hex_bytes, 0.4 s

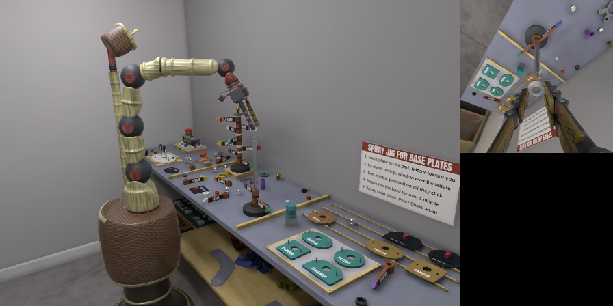R 89 328 1545, 40 91 -11, 27 0 96, 31. Base. Camera 761, -1 28 96, 100 5 0

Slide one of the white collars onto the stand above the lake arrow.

80D83A8317EF7F07ECCDC800800800
